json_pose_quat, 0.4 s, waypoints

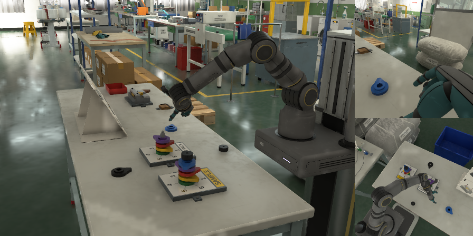R 438 -250 110, 21 -58 -78, -94 -34 0, 46, tips 13 -1 104, 13 79 105, 5 36 62. Base. Camera 942 1053 585, -34 -88 -32, -93 36 0
{"arm": {"position": [0.438, -0.250, 0.110], "rotation": [0.189, 0.774, -0.542, 0.269], "gripper": 0.046, "thumb": [0.013, -0.001, 0.104], "index": [0.013, 0.079, 0.105], "middle": [0.005, 0.036, 0.062]}, "base": [0.000, 0.000, 0.000]}

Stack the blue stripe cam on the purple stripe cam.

{"arm": {"position": [0.417, -0.371, 0.045], "rotation": [0.230, 0.695, -0.632, 0.253], "gripper": 0.047}}
